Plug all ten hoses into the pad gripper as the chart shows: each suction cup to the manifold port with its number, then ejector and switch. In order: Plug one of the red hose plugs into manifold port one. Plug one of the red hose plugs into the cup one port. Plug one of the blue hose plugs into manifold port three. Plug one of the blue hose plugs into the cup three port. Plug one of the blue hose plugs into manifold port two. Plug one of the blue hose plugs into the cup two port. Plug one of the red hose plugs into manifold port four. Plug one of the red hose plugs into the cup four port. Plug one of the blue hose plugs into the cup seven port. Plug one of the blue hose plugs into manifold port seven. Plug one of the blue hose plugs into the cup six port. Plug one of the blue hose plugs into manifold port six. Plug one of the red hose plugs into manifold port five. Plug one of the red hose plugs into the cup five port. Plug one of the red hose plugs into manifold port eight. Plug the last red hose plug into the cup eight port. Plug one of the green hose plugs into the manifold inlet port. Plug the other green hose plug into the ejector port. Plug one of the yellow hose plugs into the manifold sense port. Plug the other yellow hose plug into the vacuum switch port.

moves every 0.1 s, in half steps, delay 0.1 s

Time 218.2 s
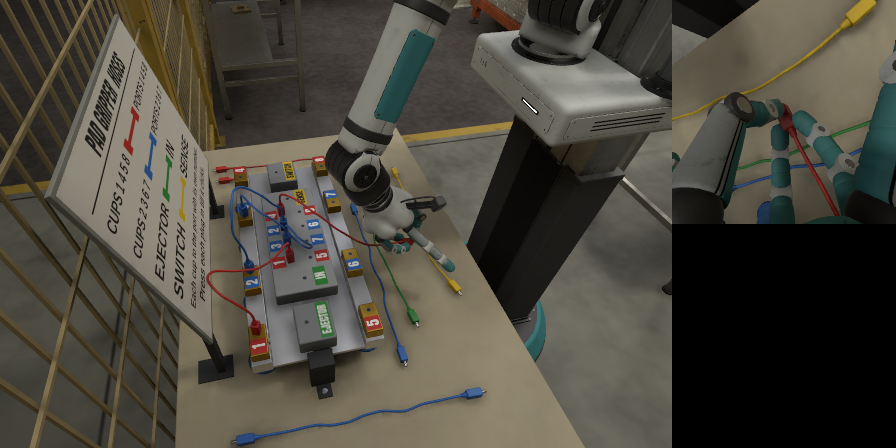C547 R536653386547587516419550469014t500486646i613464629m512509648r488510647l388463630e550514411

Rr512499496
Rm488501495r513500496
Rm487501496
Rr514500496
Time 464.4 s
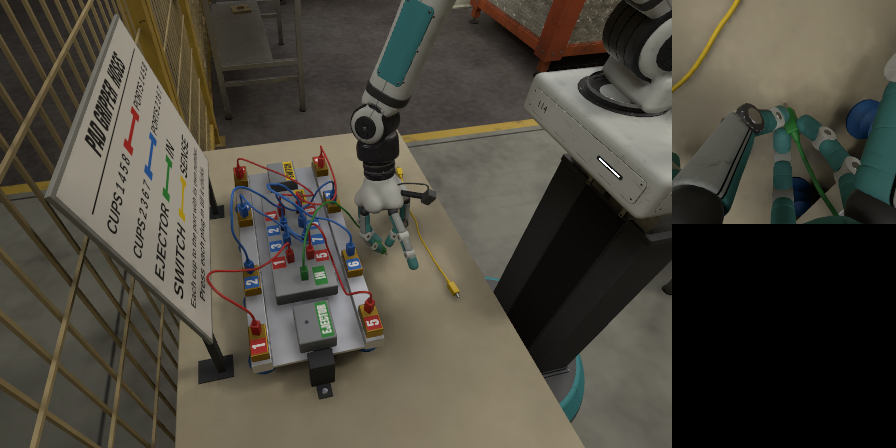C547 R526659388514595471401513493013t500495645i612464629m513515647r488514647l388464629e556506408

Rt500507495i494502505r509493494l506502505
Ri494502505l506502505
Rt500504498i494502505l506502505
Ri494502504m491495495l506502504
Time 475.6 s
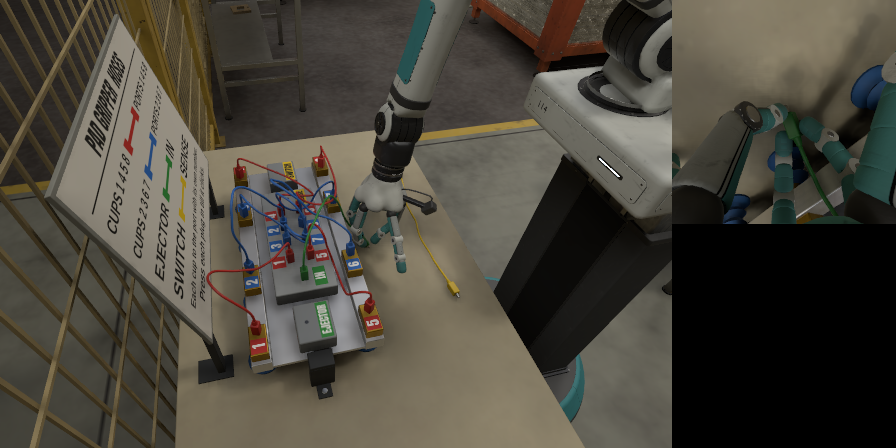C547 R519662392486597479402484492020t500492647i613463629m514518646r486519647l387464629e558504408

Rt500506495i495502504m495494497r505493496l505501505
Rt500510493i494502505m493491495r507491495l506502505
Rt500505496i494502505m495494496r505494496l506502505
Rt500503498i494502505r505496497l506502505
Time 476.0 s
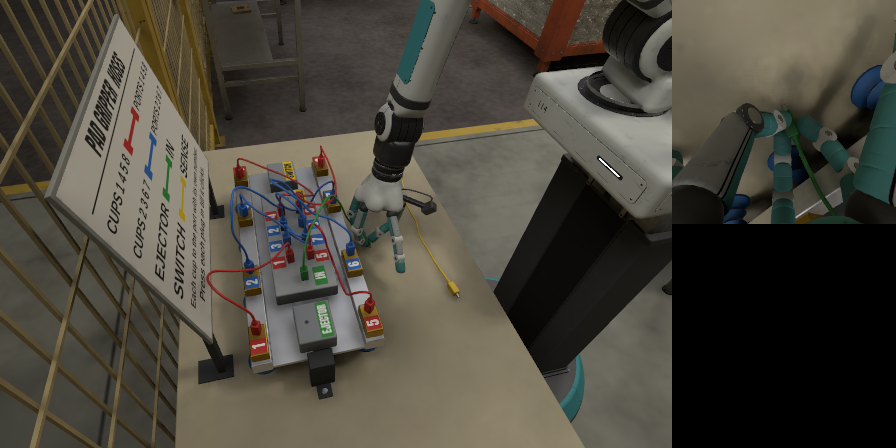C547 R519662392486597479402484492010t500499642i609465632m513515645r487514645l390464632e558504408

Ri494502505m494497497r506497497l506502505
Rt500503498i494502504m494497497r506497497l506502505
R502498501t500504498i494502504m494496497r507496497l506502505
R504494501i493502504l506502505
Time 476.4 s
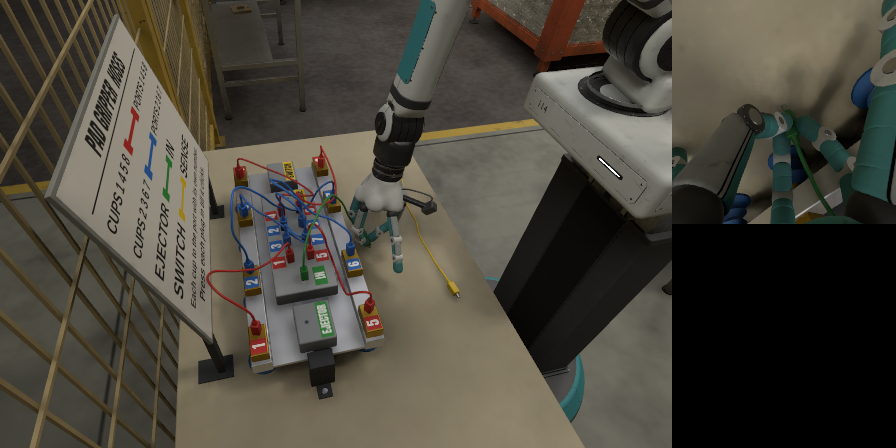C547 R519662392486597479402484492009t500499642i602467638m513514645r488513644l393465635e558504408

R509488502t500503498i493502504m493496497l506502505
R515476504i493502504r506497497l506501504
R519464508t500501499i494502503m494497498r506498498
R522454508i495502503m494498498r505499498
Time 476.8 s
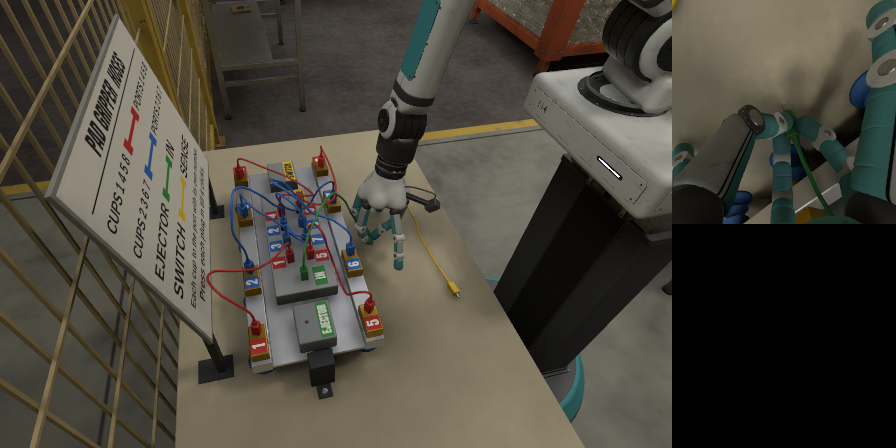C547 R520659393486597479402484492008t500500642i594469642m513514645r488513644l399467639e560501408

R521452506t500500501m495499498l502501502
R512468504l503501502
R506488502r505500498
Rt500499500m495500498r504501499l501500500
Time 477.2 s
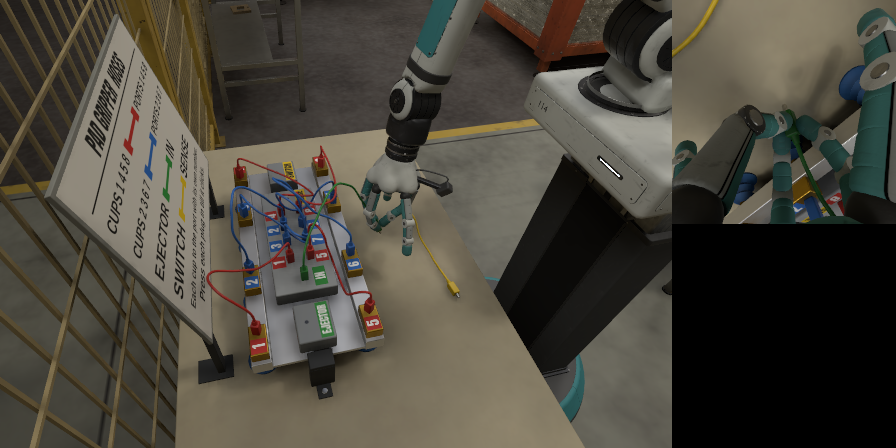C547 R524650394485597479402483492009t500499643i590471645m513514645r488513645l402468641e567494409

Rt500497501m496501499r504502500
Ri503499498m497502500l499500499
Rt500499500i504499498m498499499r503500499l501501500
Rt500502499i502499499m496497498r504497498l503501501
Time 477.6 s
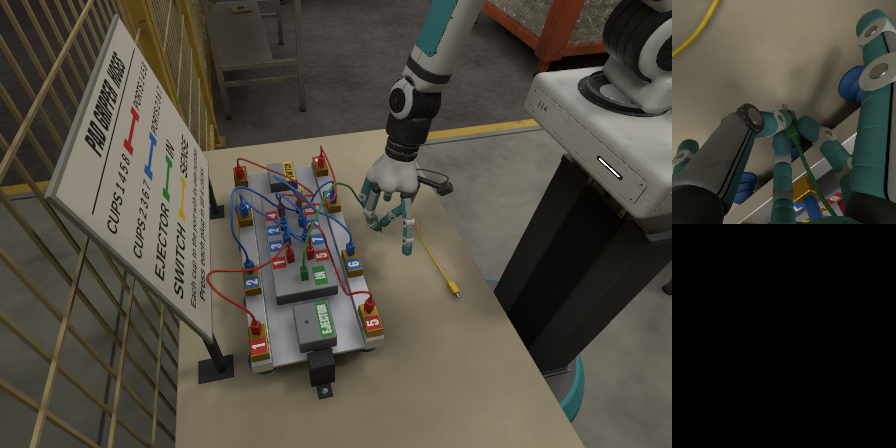C547 R524651394486597479402484492012t500497644i590471645m513516645r488515645l403468642e568494409

Rt500487503i517494489m496497501r503498501l485495488
R502498501i517494488m495497501l484495489
R503494503i516495489m494497501r504499502l484495488
Ri510497492r505499501
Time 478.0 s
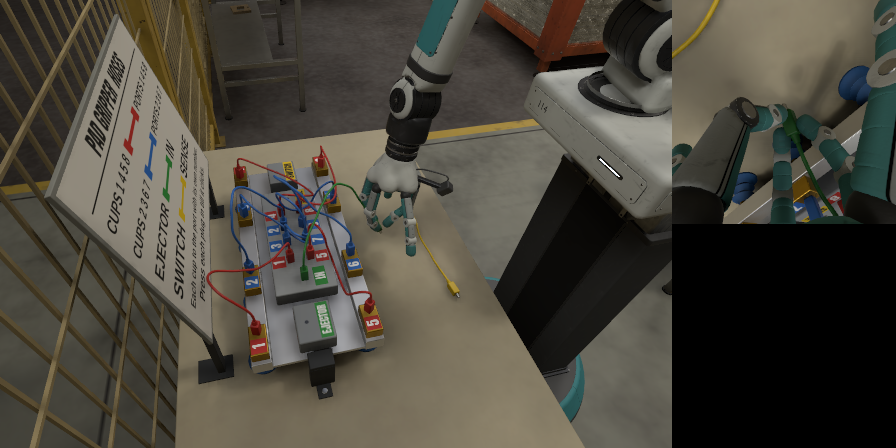C547 R524650394486597479402484492017t500488646i603466637m513515647r487514647l394465635e568494409

R503494503m493498499r506499500
R503494503m493498498r506499498l497499497
R503492503t500501500m493497498r508497498l497499498
R504494501t500505500m495498498r506497498
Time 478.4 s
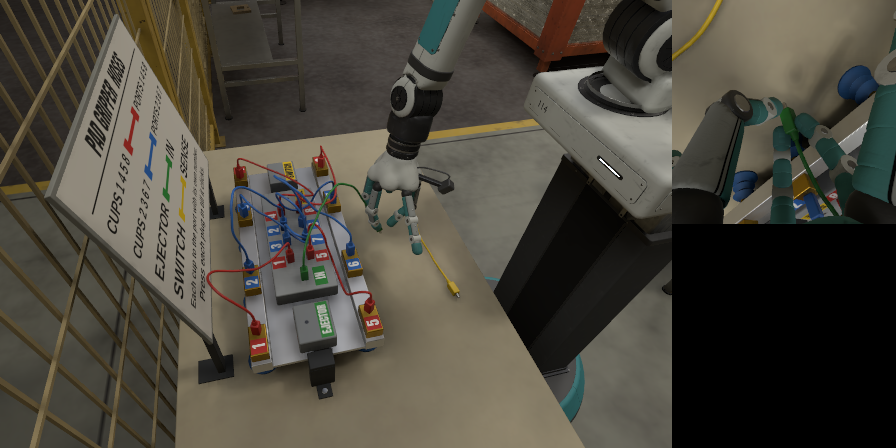C547 R525649394486597479402484492019t500484647i613463629m512513649r487513649l390464632e569493409

R504494501m496498498r505497498
R503494503t500505500
R503494503t500505500
R506494502t500505500
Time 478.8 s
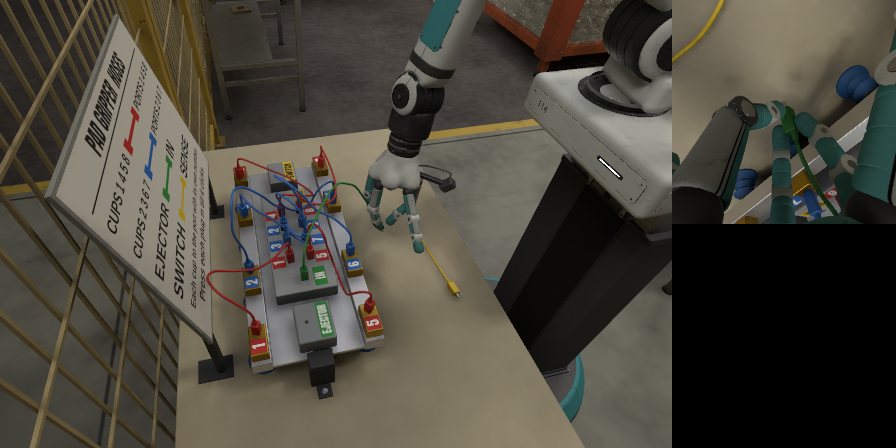C547 R525648394486597479402484492015t500489647i613463629m513512648r488512648l388463629e570492409

R506494502t500501500m494498498r505499498
R503494503t500493500m495500498r505501498
R503494503m494500498
R503494503m493500498r506501498
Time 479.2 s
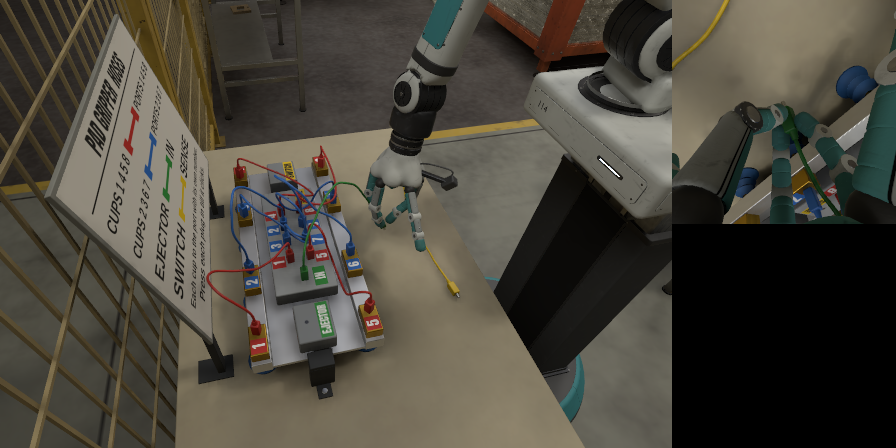C547 R526647394486597479402484492013t500491647i613463629m513512648r488511648l387463629e571492410

R503494503m493500497r507500497
R503494503m492500497r508500497
R504494501
Rm491499497r509500497
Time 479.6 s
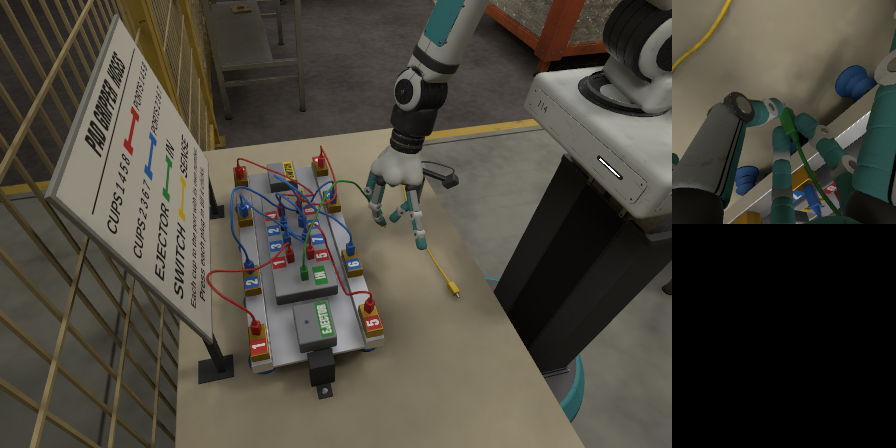C547 R526646394486597479402484492017t500485647i613463629m512513647r488512647l387463629e572491410

Rm490499497
Rr510499497
Rm489498497r511499497
hold
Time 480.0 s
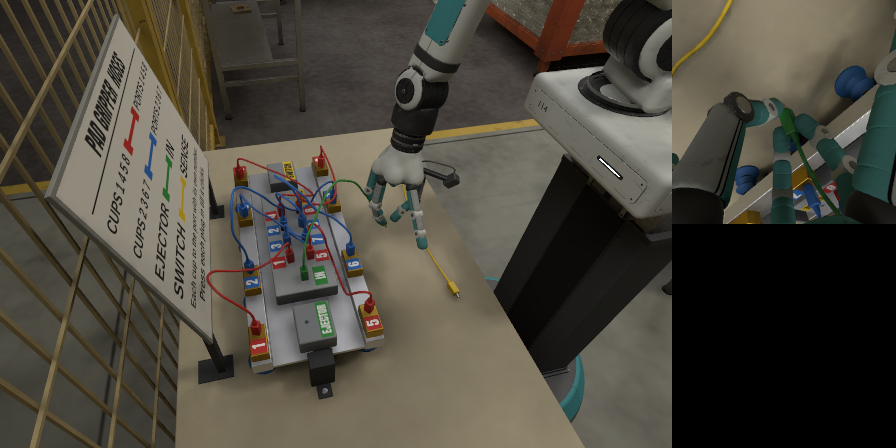C547 R526646394486597479402484492018t500485647i613463629m512513647r488513647l387463629e572491410

R500492500497502500500m488498496r512499497
R498484496496506499500m487498495r513498496
R494470488493512497500m487497495
R491456480491516495500m486497495r514498495
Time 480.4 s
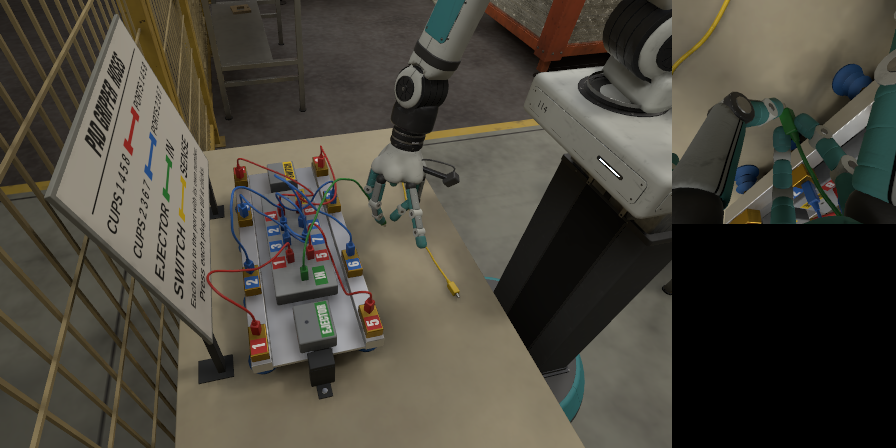C547 R526645394486596478402484494018t500485647i613463629m512513648r488513648l387463629e573490410

R486446476491518492500
R484440472490520490500m485497494r515498495
R484438469490522490500
R486438470493522489500m484497493r516498494
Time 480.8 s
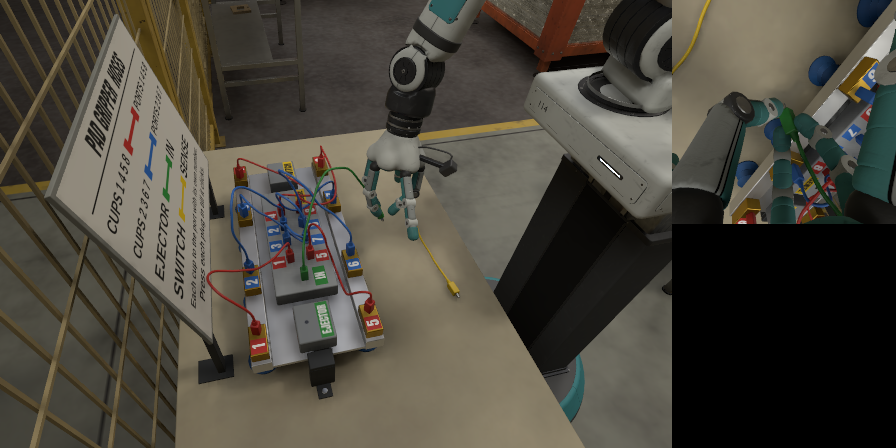C547 R523634388487595473401489508017t500485647i613463629m512513648r488513648l387463629e580485409

R484438472496520489500r516497494
R484436469500518487500m483497493r517497493
R482438465504518488500m483497493
R481444464506520489500r518497493
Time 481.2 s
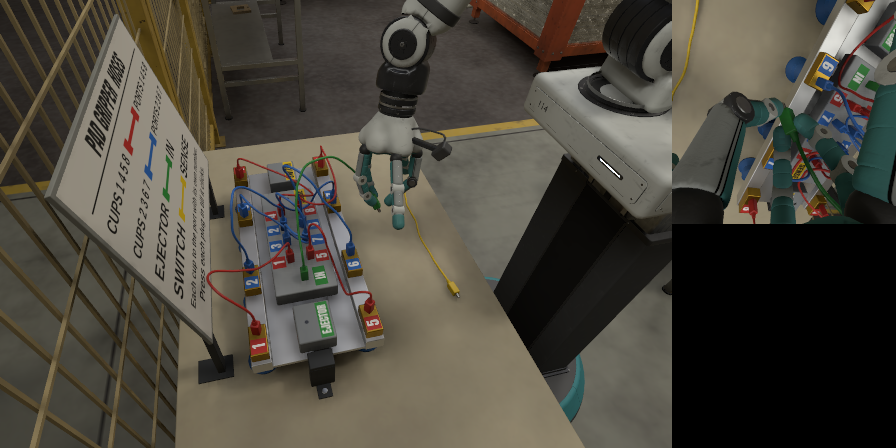C547 R519621381491596472403498523017t500485647i613463629m512513647r488513648l387463629e588481407

R479454460510518490500m482497493r518497493
R477464453513518490500m482497492r519497492
R473478445516518490500m481497492
R468488441518518491500r520497492
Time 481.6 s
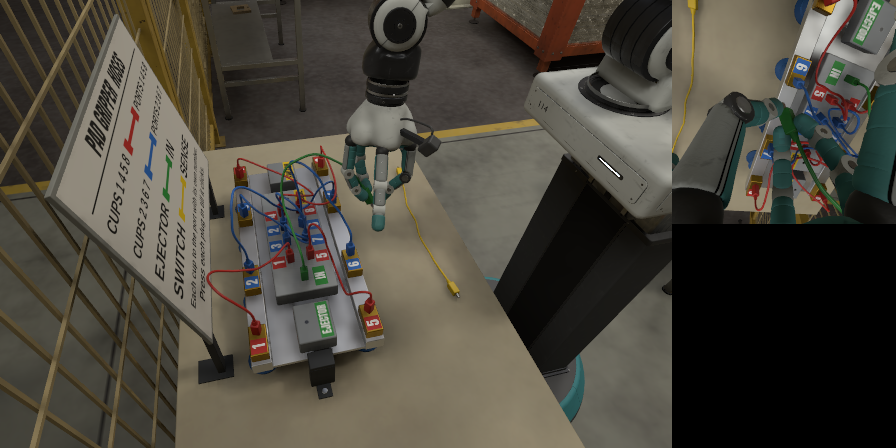C547 R514611372495598481407503536017t500485647i613463629m512513647r488512647l387463629e590481403

R466494437521520494500m480497492
R469496436523520498500m480496491r521497491
R471498438524522502500m479496491
R470498439526524506500
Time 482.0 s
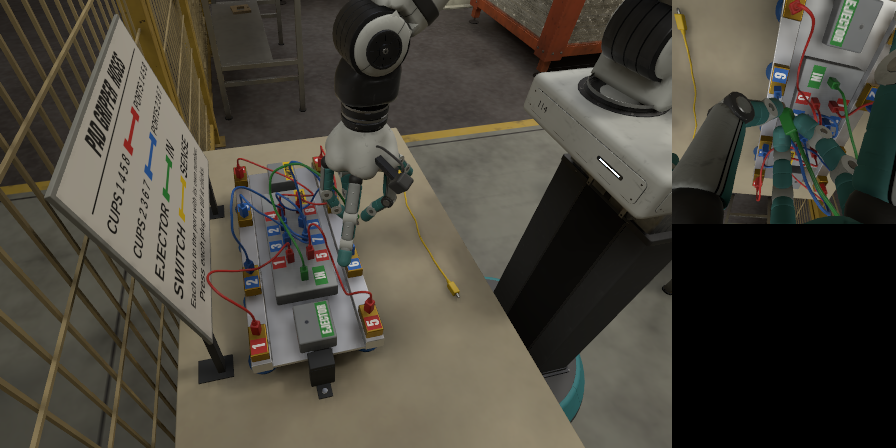C547 R507610359499600496413501549017t500485647i613463629m511512647r488512647l387463629e583486394

R471498440525524510500r522497491
R474500443524524515500m478496490
R476504447522524518500r523497490
R478508451520524519500m477496490
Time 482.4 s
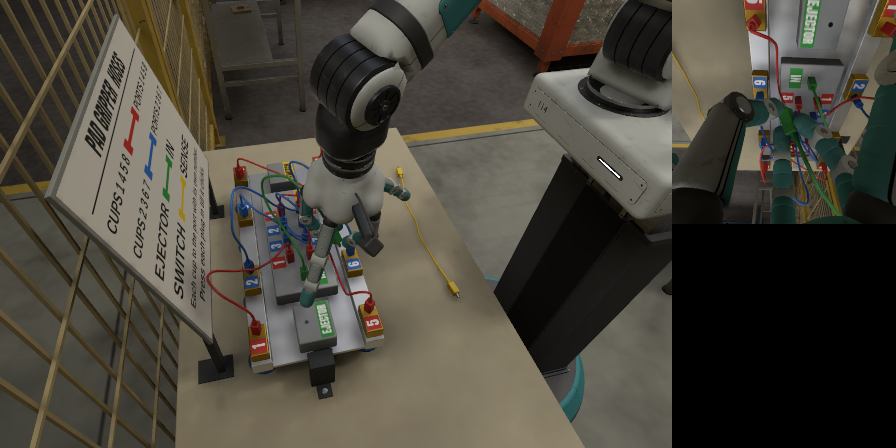C547 R500610347494598516423485562017t500485647i613463629m511512647r489512647l387463629e577493383

R480516458519524521500r524497490
R482524462521522522500m476496490
R485532467520522524500m476496489r524497489
R488538470518522522500m475496489r525497489
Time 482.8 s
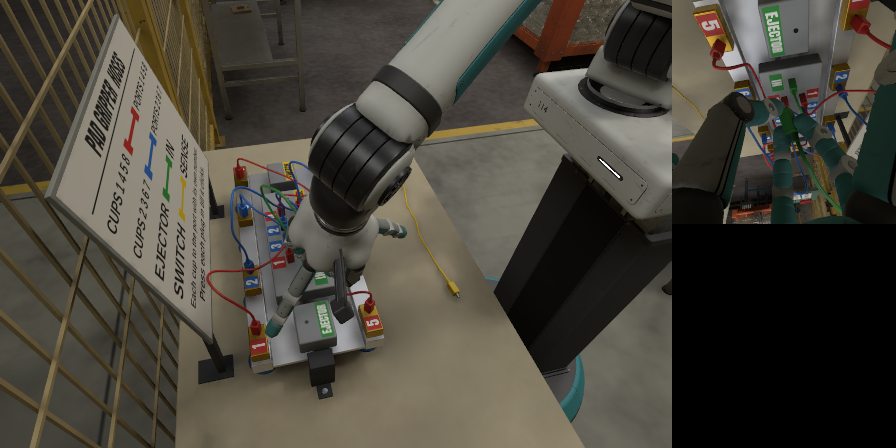C547 R495613337485593533438465570017t500485647i613463629m511513647r489512647l387463629e573502371

R489548473516520521500m475496488
R489556476513516519500r526497489
R491560480509510515500m474495488
R493558487505504509500m474495487r526496488
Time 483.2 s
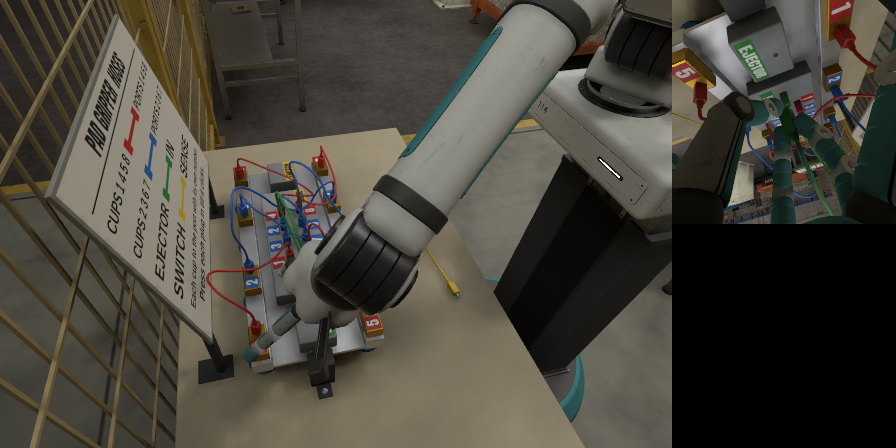C547 R492624331478585548456448573016t500485647i613463629m511512647r489512647l387463629e569516361

R498546493r527496488
R501530498500500503500m473495487
R502512501r528496487
R502502504
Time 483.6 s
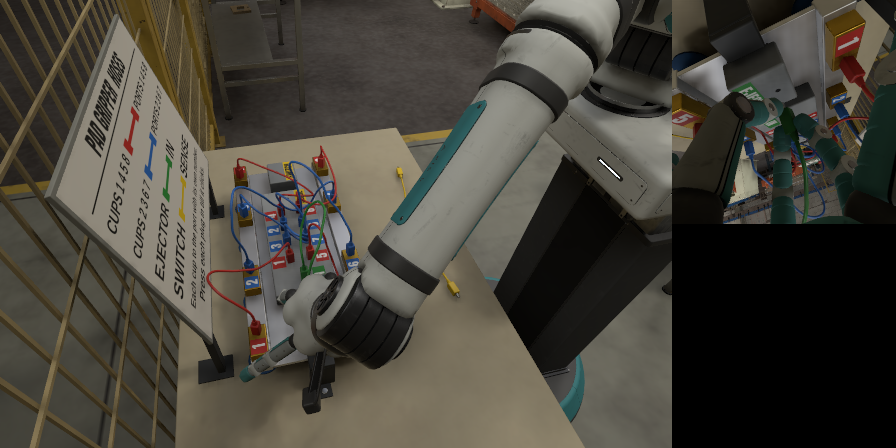C547 R491634329475583551460444572016t500485647i613463629m511512647r489512647l387463629e567524356

R502498504m472495486
hold
Rm471495486r529496486
hold
Rm470495485r530496486
hold
Rr530496485
R502498504m469495484r531496485
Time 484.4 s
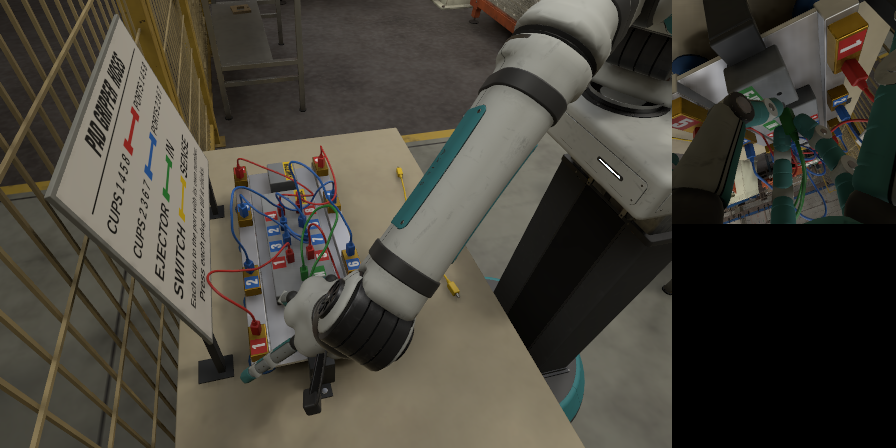C547 R491634329475583550460444572016t500485647i613463629m511512647r489512647l387463629e567524356

hold
Rr531496484
Rm468494483
R500502503r532496484
R500508503r532496484
R500512503m467494482r532496483
R500510503r533496483
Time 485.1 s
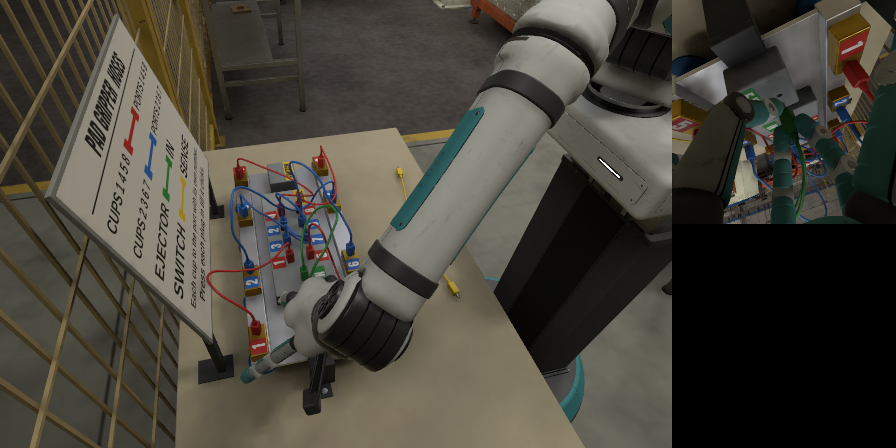C547 R490635329475583551460444572016t500485647i613463629m511512647r489512647l387463629e566525356

R502508501
R502508501
R502508501m466494481r534496482
R503510503
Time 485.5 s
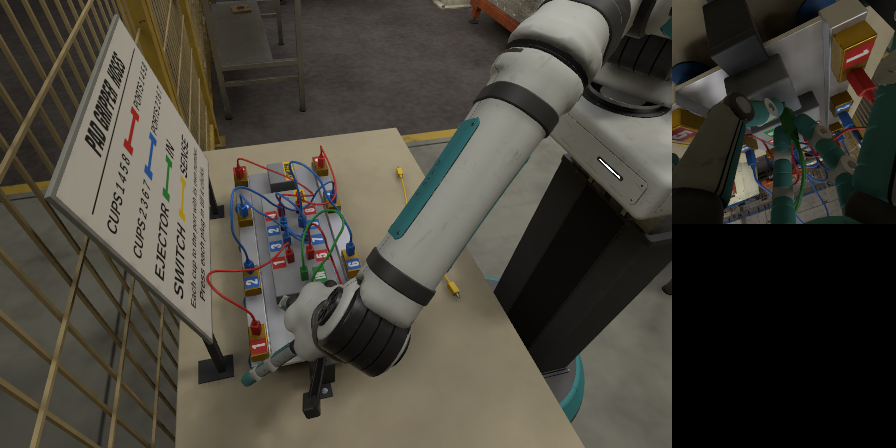C547 R490638329475582551460443572016t500485647i613463629m511513647r489512647l387463629e566527356

hold
R503508503m465493481
R503506503m465493480r535495481
hold
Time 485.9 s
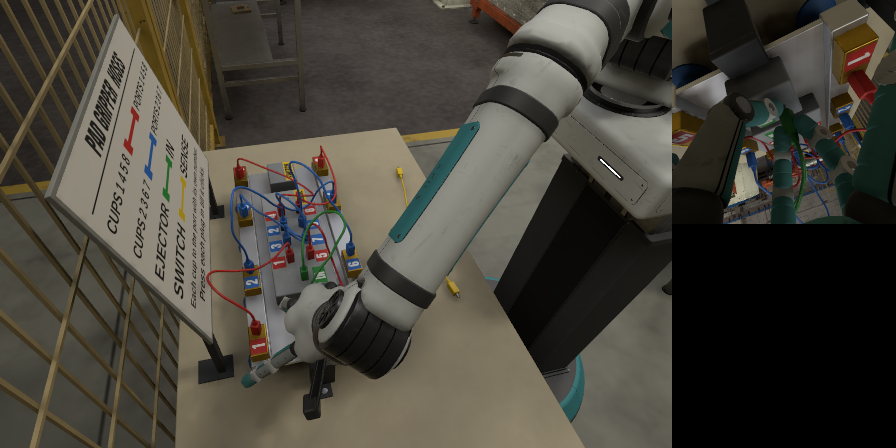C547 R490638329474582551460443572017t500485647i613463629m511513647r489513647l387463629e566527355

Rr536495481
R502506504m465493479r536495480
R503510503m465492479r537495480
R503514503m464492479
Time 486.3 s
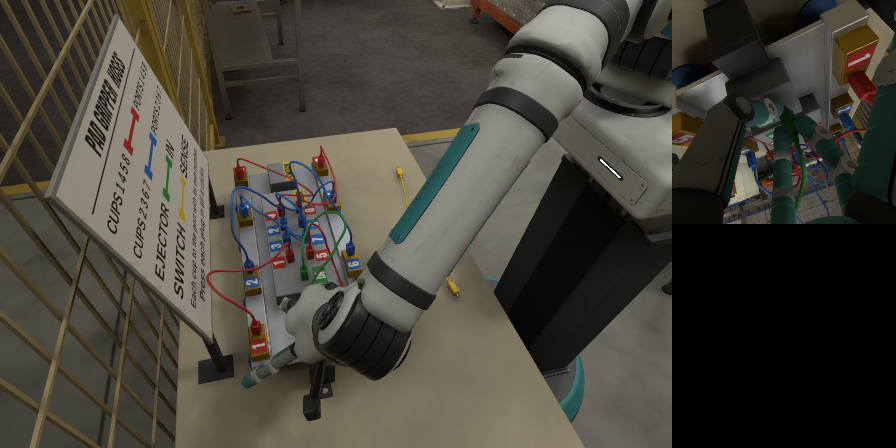C547 R490639329474582551460443572017t500485647i613463629m511513647r489513647l387463629e566527355

R503518505
R502522507m464492478r537494479
R502522507m464491478
R503520505
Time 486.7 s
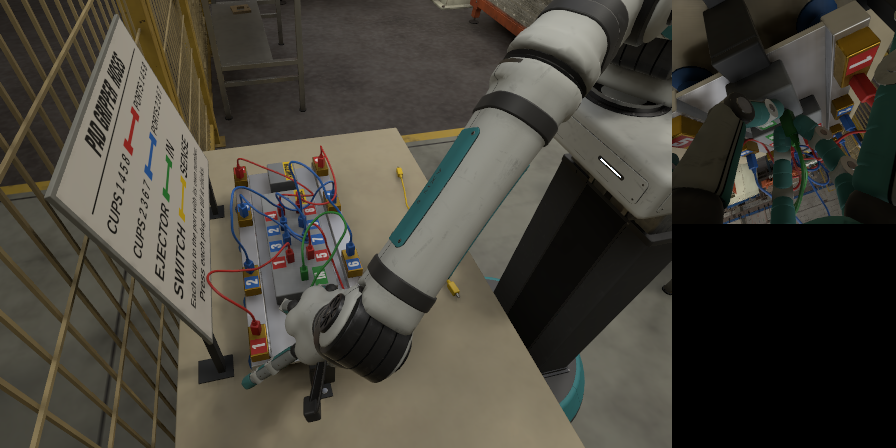C547 R490640329474582551460443572015t500487646i613463629m510513647r488513647l387463629e565528355

R505516504r537493479
R505514504t500494503m463490477
R503506503t500493503r538492478
R502498504t500492503
Rt500492504m463490476
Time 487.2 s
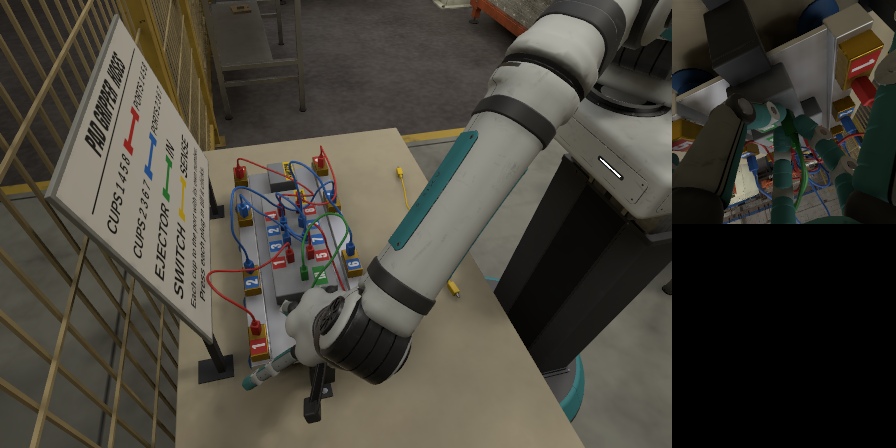C547 R490640329474582551460443572014t500489645i613463629m510513647r488513647l387463629e565529355

R503500503t500492504
Rt500492504r538492478
Rt500491504
Rt500497503m482496492r519497493
R503500500t500498501i499500501m493498497r508499497l501500501
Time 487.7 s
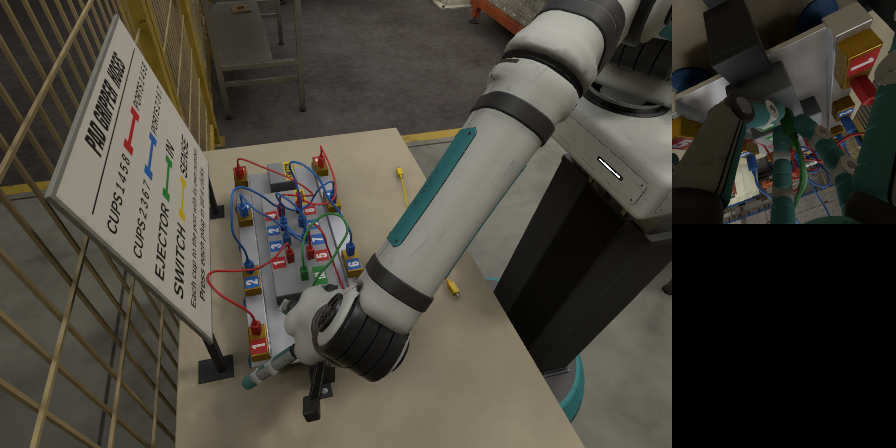C547 R490640329475582551460443572014t500488645i613463629m510513647r488512647l387463629e565528355

R503498500m496498498r505499498l502501502
Ri498500501m497498499r504499499
Rm496498498l502501502
Rt500495501m498500498r503501498l500500501
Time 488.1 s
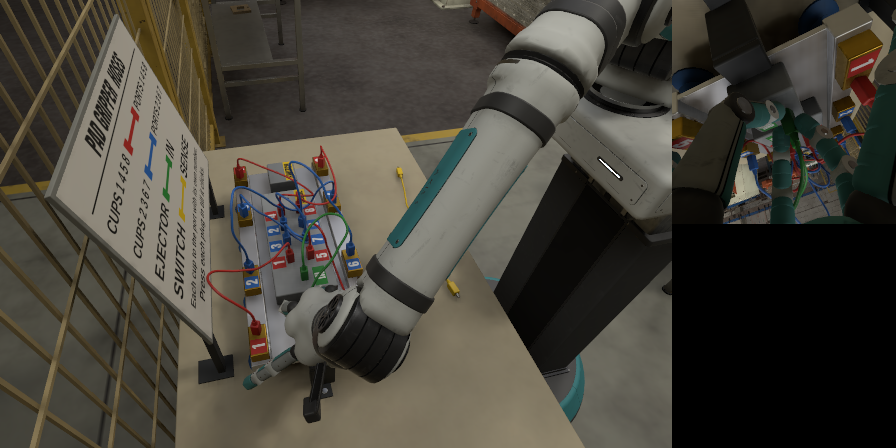C547 R490640329475582551460443572016t500488645i611464631m512513648r487513648l389464630e565528355

Rt500492502i502500499m500504499r501504499l499499499
Rt500490502m501505499r500505499l498499498
Rt500489502m501505499r500505499
Rt500489502m501504499r500505499l497499497
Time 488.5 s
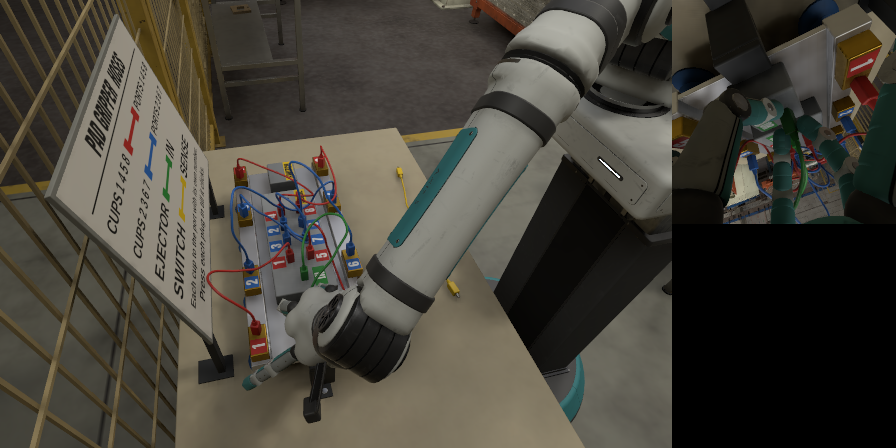C547 R490640329475583550460444572023t500485644i613463629m513516647r486516647l389464631e566528355

Rt500489503m500502500r501504499
Rt500489504
Rt500488505
Rt500488505
Rt500484505m502502500r499503500
R502500501t500482505
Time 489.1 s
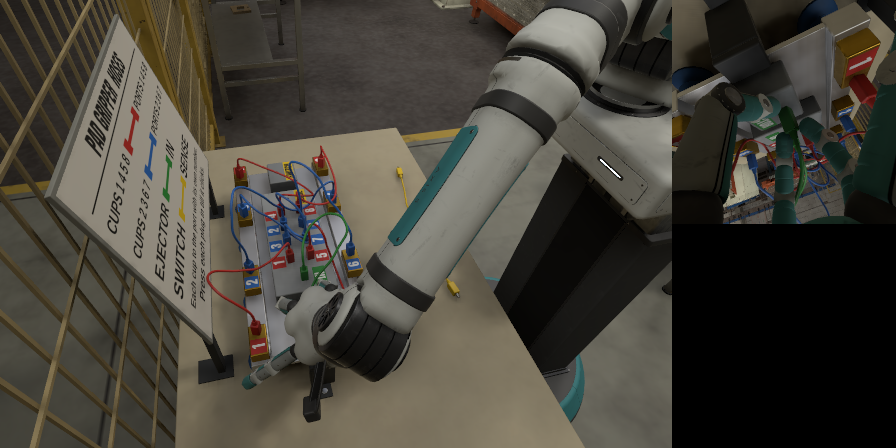C547 R490639329475583550460444572029t500481644i613464630m514519647r486520646l388464630e566528355

R502496501t500481506
R503488503t500482506r499500501
R503476503
R507460498t500487504r500498500
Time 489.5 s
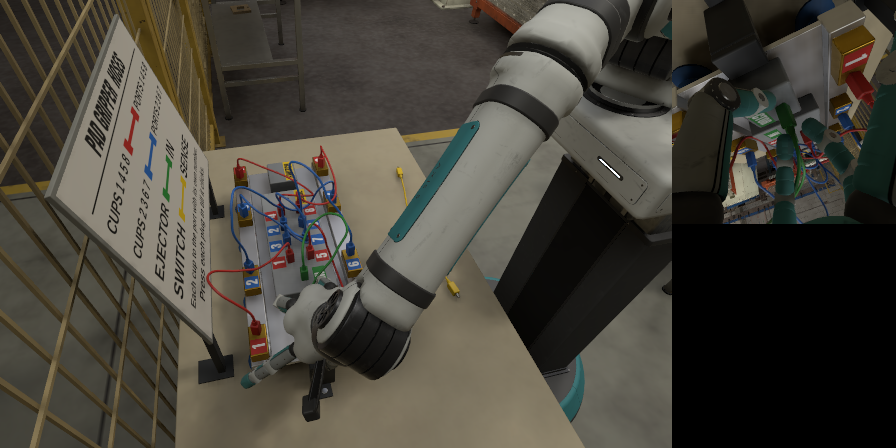C547 R490637328475583550460444572038t500473646i613464630m515521647r485523646l388464630e566527356

R509444492t500494502
R511434486t500508498
R514432483t500512497
R516434480t500511497
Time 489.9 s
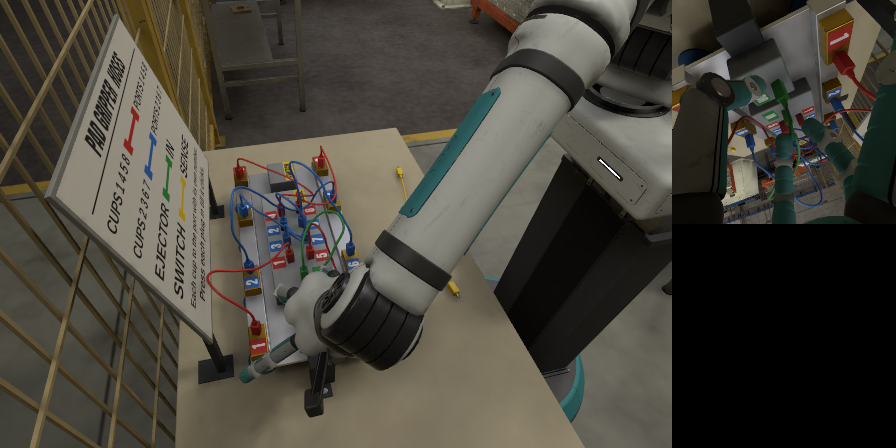C547 R492627326475583550460444572044t500463650i613464630m516521647r485521646l388464630e569521357

R512442482
R508466491
R503488500
Rt500501500
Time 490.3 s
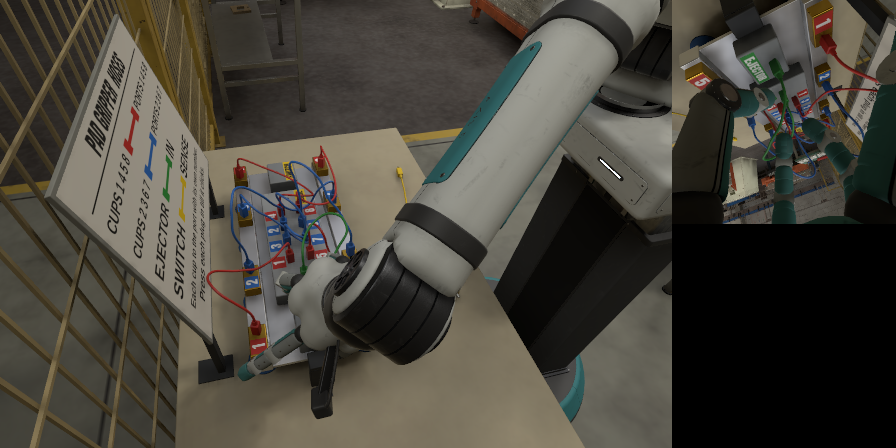C547 R494616322475583550460444572037t500473647i613464630m516521647r485521646l388464630e572517357

hold
R503496505500498500500
R505490509501494498500
R507480516504490498500
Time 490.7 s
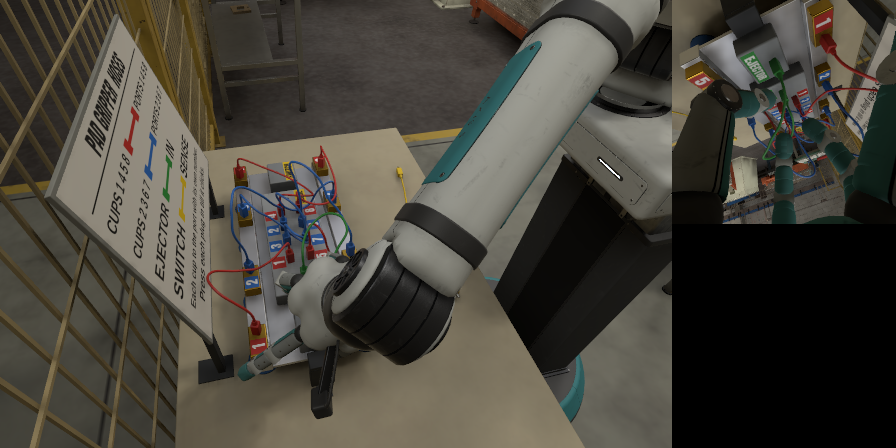C547 R494616322475583550459444572036t500474647i613464630m516521647r485521646l388464630e572517357

R510466526508482496500
R514454534511474493500
R516446541513470493500
R519448546515468491500
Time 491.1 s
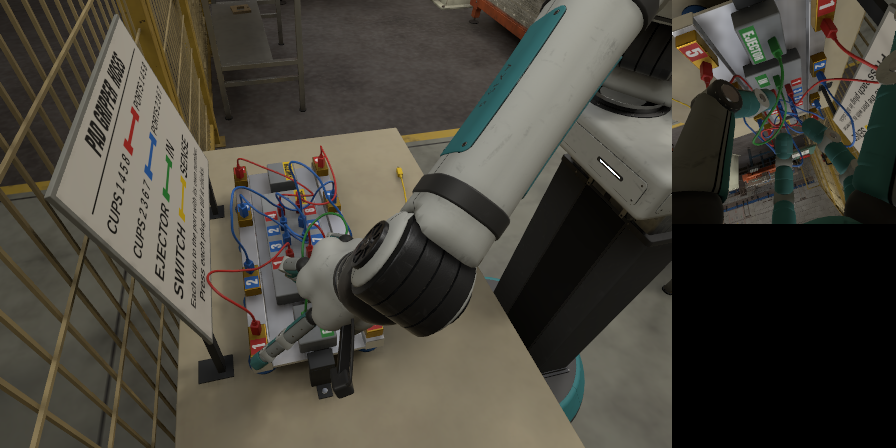C547 R495610327471581551449442563036t500474647i613464630m516521647r485521646l388464630e575509360

R521458550518468491500
R520468555519470490500
R520482560521472486500
R521490563523474485500
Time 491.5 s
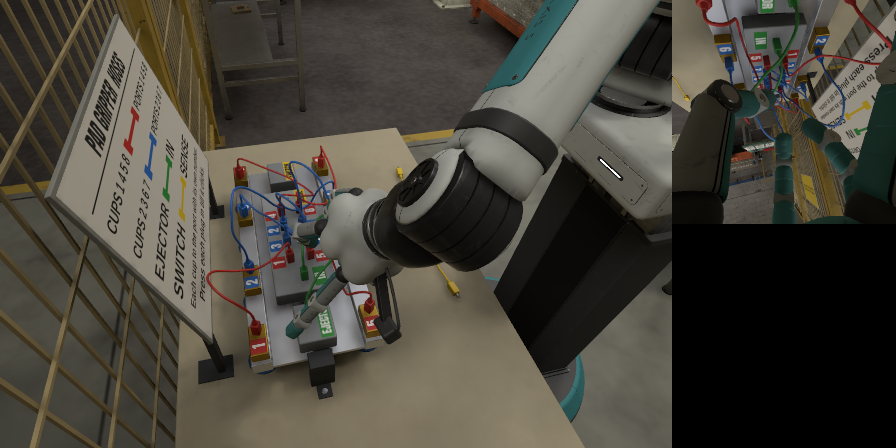C547 R499601337464577553432439541036t500474647i613464630m516521647r485521646l388463630e582499367

R522496565523474485500
R525498564521474484500
R525498564521474484500
R524498566521474484500
